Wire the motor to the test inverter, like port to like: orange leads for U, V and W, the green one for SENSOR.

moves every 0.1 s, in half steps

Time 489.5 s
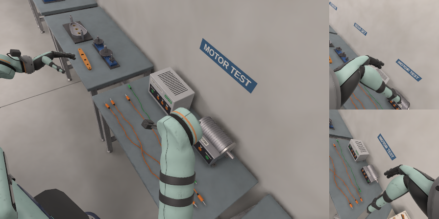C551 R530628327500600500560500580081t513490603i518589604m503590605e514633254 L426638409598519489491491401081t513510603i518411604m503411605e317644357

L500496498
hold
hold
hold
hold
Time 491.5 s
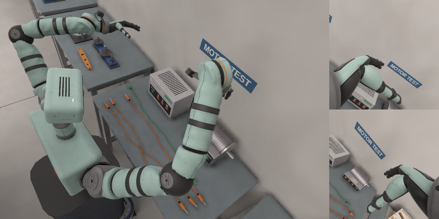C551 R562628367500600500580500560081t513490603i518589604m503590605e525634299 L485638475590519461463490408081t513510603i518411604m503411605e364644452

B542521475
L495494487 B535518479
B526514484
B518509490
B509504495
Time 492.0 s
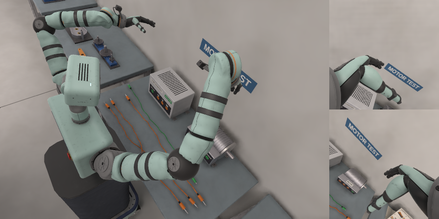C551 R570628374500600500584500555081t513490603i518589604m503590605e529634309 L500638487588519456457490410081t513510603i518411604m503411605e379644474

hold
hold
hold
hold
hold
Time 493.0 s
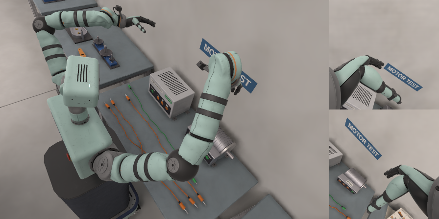C551 R570628373500600500584500554081t513490603i518589604m503590605e529634310 L500638486588519456457490410081t513510603i518411604m503411605e380644475

L496502504504500500500
L493520525513500506500
L483548559527498511500e492550539
L474580588542498517500e488584557
L468606605552496522500
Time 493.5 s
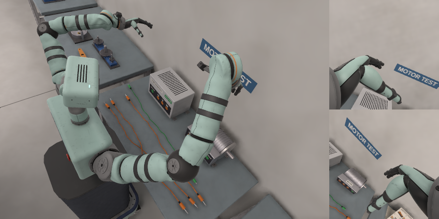C551 R570628373500600500584500554081t513490603i518589604m503590605e529634310 L496652501585538464458509410081t513510603i518411604m503411605e379655483

L468616603552496524500e492612551
L473606583544496523500e496602538
L480582554532496520500e498572522
L489542523517496512500e499532508
L496510502506498505500e500508502
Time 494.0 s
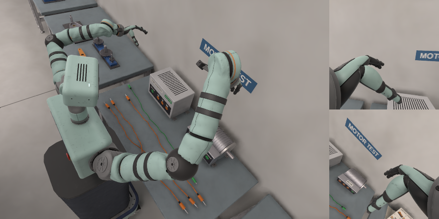C551 R569627373500600500584500554081t513490603i518589604m503590605e529634310 L491675518578559481457529414081t513510603i518411604m503410605e377678492

hold
hold
L498498498
R500500500
R505510507496500500500
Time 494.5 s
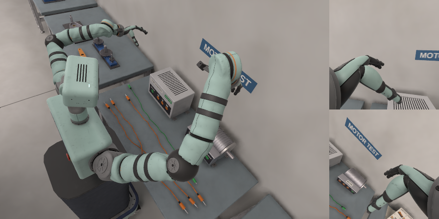C551 R570628373500600500584500554081t513490603i518589604m503590605e529634310 L491675518578560481457529414081t513510603i518411604m503410605e377678492

R516530516490500497500
R531554526483500494500e527524525
R544580537477498491500e540538535
R553606548473496491500e548550540
R553626552471492489500e554566542
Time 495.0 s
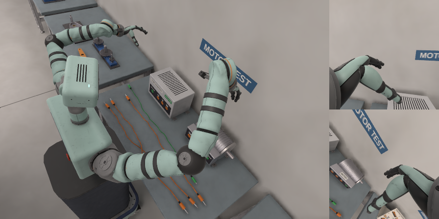C551 R580647382506598482583505555081t513490603i518589604m503590605e538641318 L491675518578560481457529414081t513510603i518411604m503410605e377678492

R549646552471488489500e558584543
R543660549473486489500e554598538
R533668544475482489500e549612534
R520672538481480490500e543628529
R507666531487482490500e532634518 Le500498500
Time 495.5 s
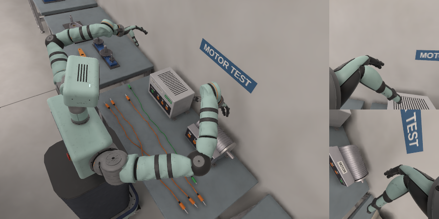C551 R591696396521589459574512566081t513490603i518589604m503590605e552670327 L491675518578560481457529414081t513510603i518411604m503410605e377678492

R498654520493484493500e517632506
R489640511499486494500e506628497
R484620502501488494500e497616492
R482598496502492496500e489602489
R485574494502496498500e487578490
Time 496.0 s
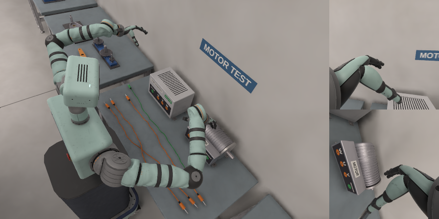C551 R589728399530587461567510573081t513490603i518589604m503590605e553703327 L491675518578560481457529414081t513510603i518411604m503410605e377678492

R487552492502498498500e487556492
R493530493e491536493
R496510496
hold
hold
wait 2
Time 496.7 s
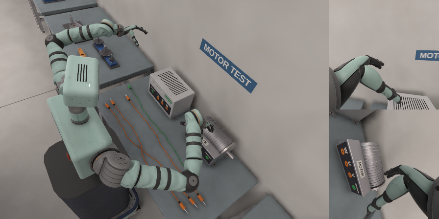C551 R587736398531587462567509574081t513490603i518589604m503590605e551711325 L491675518578560481457529414081t513510603i518411604m503410605e377678492

hold
R498494496
hold
R498496496
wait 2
R499502494t500504501i500497501m500496500 L496506498504502500500t500497501i500503501m500504500
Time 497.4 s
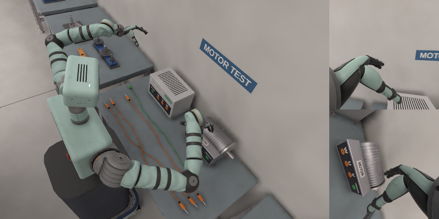C551 R587736398531587462567508574081t513490603i518589604m503590605e551711325 L491675518578560481457529415081t513510603i518411604m503411605e377678492

R497508490t500509501i500491501m500490500 L494520499508506503500t500491501i500509501m500509500
R494516485502502498500t500511501i500489501m500488500 L492538503513510506500t500488501i500511501m500512500
R492524479504504498500t500512500i500488500m500488500 L491558507517514510500t500488500i500512500m500512500
R493532473502506498500t500505500i500498500m500499500 L489572507523520511500t500496500i500502500m500501500
R491538471502506496500t501519499i500489500m500494499 L487582509527522513500t500482499i500511500m500506499
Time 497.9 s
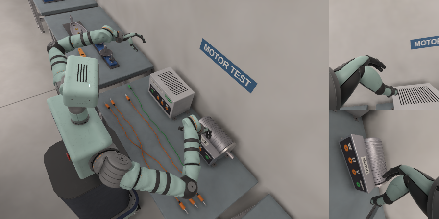C551 R586743393531588463570506572060t513504605i518576606m503577605e550714320 L489691520571568482444539427061t513497605i518424606m503423605e376689492

R491540471502506496500t500502500i500497500m500497500 L485588508526520515500t500497500i500503500m500503500
R491540471502508498500t500515499i500491500m500493500 L485588508526518515500t501485499i500509500m500507500
R491540469502508498500t499494500i500502500m500499501 L487590509528514517500t500505500i500498500m500501501
R491538469502506496500 L487594509528510521500
R491540469502506496500 L485598508528506523500m500499500e501538494
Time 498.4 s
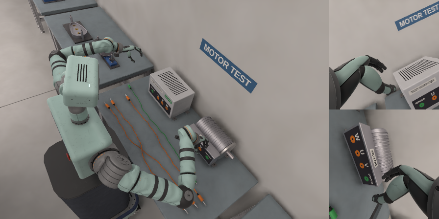C551 R584754385531587463574502567051t512508605i518571606m504572606e546720312 L485718524556583493428544447051t513491605i518429606m504428606e375703491

R491540471502506498500 L485598508529502525500e503536494
R491538469502508498500 L487598507529500525500t500502500e501538492
R491538471502508496500 L487598507527498525500e509542493
R491540471502506496500 L487596509525496527500e511548491
R491538471502506498500 L487588509525494529500
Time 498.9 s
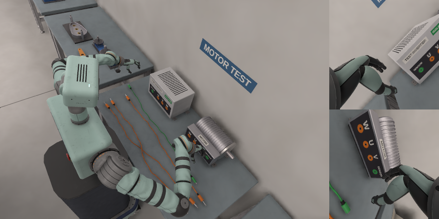C551 R581766377531588463578499562054t512506605i518572606m504572606e542725305 L480747528534593516418537457054t513494605i518428606m504428605e376715489

R491536473502508498500 L489580507523492529500
R491536473500508496500 L491576505519490530500
R493534473500506496500 L493572505517488532500
R493532475500506498500 L493568505517486532500
R493534475500508498500 L491568505517486532500
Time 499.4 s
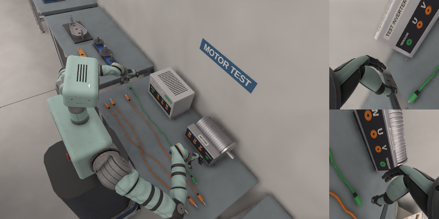C551 R580775371531587462582497557054t512506605i518572606m504572606e538729301 L478766530506594533414522454054t513494605i518428606m504428605e383728487

R493532475502506496500 L491568505517488532500
R492528477502506496500 L493562505515488528500
R492524481500506498500 L494552503511490523500
R493516487 L496536502508492517500
R497510492500502500500 L496522500507496511500
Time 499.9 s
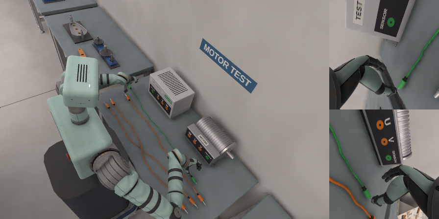C551 R578783366530587461585494553054t512506605i518572606m504572606e535732298 L475782532480588543415507447054t513494605i518428606m504428605e392737484

L498508498
R498498498
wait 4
R498498500 L498496500
L496494500
hold
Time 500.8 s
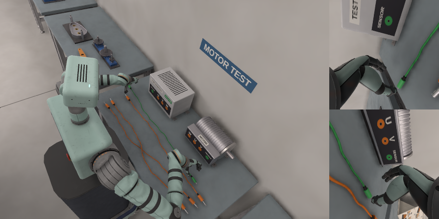C551 R578784366530587461585494552054t512506605i518572606m504572606e535733298 L475784533478587545416506447054t513494605i518428606m504428605e393738483

L498496498
hold
hold
R500502496504500500500t501505500i500496500m500494500 L498504500496500498500t500495500i500504500m500506500
R503510492509500505500t501511500i500491500m500489500 L496510504491500495500t500489500i500509500m500511500
R506522487517500510500t500512500i500490500m500487500e501484476 L491522509483502490500t500489500i500510500m500512500
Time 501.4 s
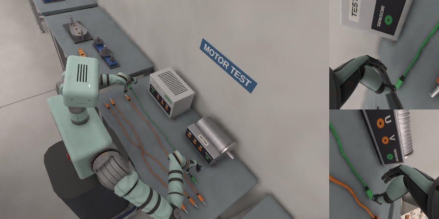C551 R578786365528590465585494552040t513513605i518566606m504565606e534732296 L475786533481590540416506447041t513488605i518434606m504435605e393738483

R506530481523498513500t500510500m500494500 L489532513477502485500t500490500m500505500
R506534481525498515500t500503500i500494500m500496500 L489534513477502485500t500497500i500506500m500504500
R508532483525498515500i500498500 L489532513479502486500t500497500
R508528485517498510500t500503499i500495499m500497499 L491528511483502490500t500497499i500505499m500503499
R503522488509500505500t500502500i500498500m500499500 L493524507491500493500t500498500i500501500m500501500
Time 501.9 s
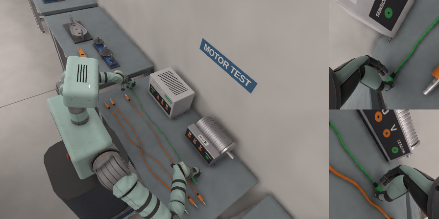C551 R580796361517597483585494552026t513520604i518558605m504558605e533729289 L472796536492597523415505447026t513480604i518442605m504441605e391736485

R501514492i500499500 L496516504496500496500
R500508496502500500500m500501500 L498508502i500499500
R498504496 L498504500
hold
Lt500501500
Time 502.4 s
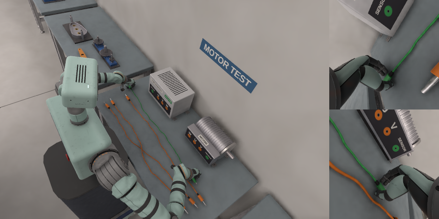C551 R580797361517597485585493552024t513522604i518558606m504559605e532729289 L472797536493597522415506447025t513479604i518442605m504441605e391736485

Lt500502500
Rt499501500i500496500m500497500 Lt500498500i500503500m500503500
Rt500504500i500494500m500495500 Lt500496500i500505500m500505500
Ri500494500m500495500 Li500505500m500505500
Rt500504500i500494500m500494500 Lt500496500i500505500m500505500
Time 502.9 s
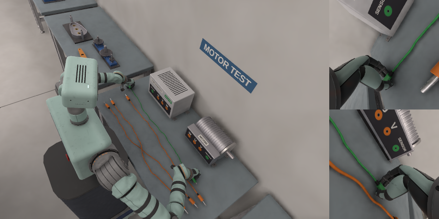C551 R580797361517597485585494552017t513523604i518553606m504554605e532729289 L472797536493597522415506447019t512477604i518446605m504446605e391736485

R502504500t500504500i500494500m500494500 Lt500496500i500505500m500505500
Rt500504500i500493500m500494500 Lt500496500i500505500m500505500
Rt500505500m500494500 Lt501495500i500506500m500506500
Rt500501500i500497499m500498500 Lt501497500i500506500m500506500
Rt501508498i500494498m500498499 Lt501495499i500503499m500501499
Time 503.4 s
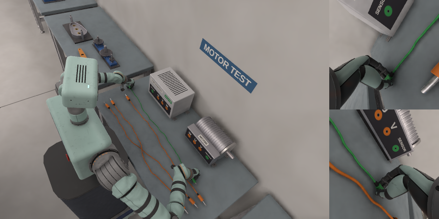C551 R580797361517597485585493552011t512524605i518548606m503548606e532729289 L472797536493597522415506447012t512476605i518452606m503452606e391736485

Rt502514496i499490496m500497498 Lt502489497i500505497m500502498
Rt502519494i499488495m500495497 Lt502482494i499508496m500503497
Lt503482494i499509496m500504498
Ri499487495m500494497 Li499510496m500506497
Rt503518494i499488495
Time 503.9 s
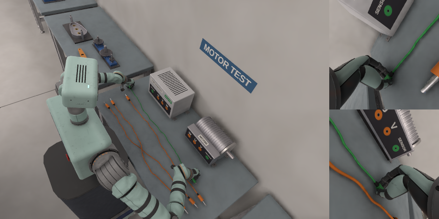C551 R580797361517597485585493552009t512525605i518547606m503548605e532729289 L472797536493597522415506447010t512474604i518452605m503452605e391736485

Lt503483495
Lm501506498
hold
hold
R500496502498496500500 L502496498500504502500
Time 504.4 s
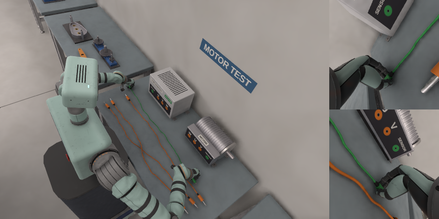C551 R580797361517597484585493552009t512525605i518547606m503548605e532729289 L472797536493597522415506447010t512474604i518452605m504452605e391736485

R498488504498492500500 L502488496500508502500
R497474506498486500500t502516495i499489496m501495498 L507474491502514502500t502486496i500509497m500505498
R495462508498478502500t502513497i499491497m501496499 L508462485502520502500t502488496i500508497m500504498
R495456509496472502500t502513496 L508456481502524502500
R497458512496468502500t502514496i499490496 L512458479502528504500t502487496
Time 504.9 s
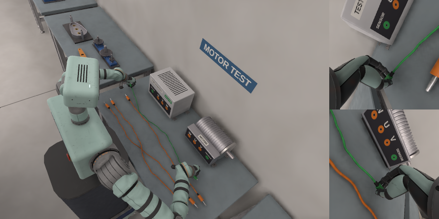C551 R580790363519597485575496566010t512525605i518547606m504548606e535723287 L474790534494597524408504461010t512474604i518452605m504452605e389730488

R501464512496466504500m500496498 L517466478500532504500t502485496i499509497m500505498
R505470513494466503500t502515496i499489496m500495498 L521470478500534504500t502484495i499510496
R505474513494464503500t502517494i499488495m500495497 L521472478502534504500t502483495i499511496
R503474512493464505500t503519494i499487495m500494497 L521472476502534504500t502483494
R503472512493466505500 L519472474500534504500t502486496i498509497
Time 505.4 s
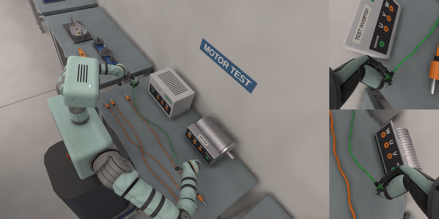C551 R581782367521597486547503588009t512525605i519547606m503548605e540712287 L481782527498596527400500495009t512474604i519452606m504452605e391721493

R503474510494466503500t503518494e519460514 L519474474500534504500t502484495i498510496
R503478510496466504500e517464514 L521478474500534504500t502483494i498511495m500506497
R505484513496466504500e514474516 L521482474501534506500
R502492514496464502500t502516495i497489496m500495498e514484520 L521490472501534506500t502486495i500510496m500505498
R502496514496464500500t502514496i498490496m500496498 L523496472500532504500t501488496i500508497m500503498
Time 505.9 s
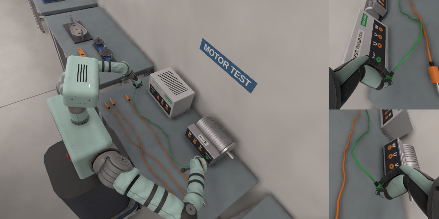C551 R582778371524596488515508599009t512525605i518547606m503548605e544703291 L487778520503596528404495527009t512474604i518452605m503452605e395718495

R504502515498464500500i498490496 L525500471500532504500
R504504515498464500500 L526504469502534504500
R504502515496466498500t502516495i499489496m501496498 L526504469502534504500m501504499
R502502514498466500500t502517494i499488495m501495498 L525502471500532504500
R505504513498464500500t502519494i499487495 L525504471500532504500
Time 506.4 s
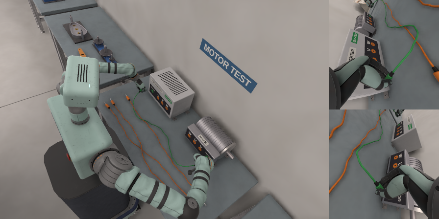C551 R584779376527596495482510598009t512525605i518547606m504548605e546705297 L494780512507596526417491556010t512474604i517452605m504452605e404721495

R506506515498464498500 L525506473501534506500
R510506517498464500500t502518494 L528506481501534506500
R514510516496466500500 L529508491502532504500
R518510516496470500500 L526510501502528504500
R519508514496474500500 L521510506502524504500t502486496i500510497m500505498
